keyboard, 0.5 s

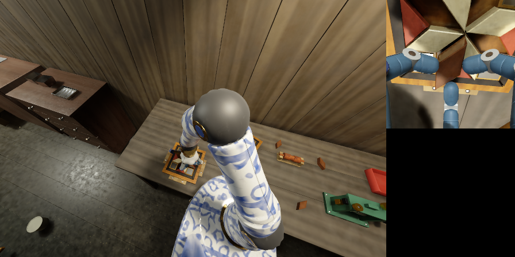R -18 734 260, 0 100 0, 67 -1 74, 29, tips 0 -23 133, 20 12 132, -19 12 132. Base. Camera 1583, 0 83 56, 100 0 0

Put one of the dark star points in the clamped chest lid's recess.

> a1 f14 x3
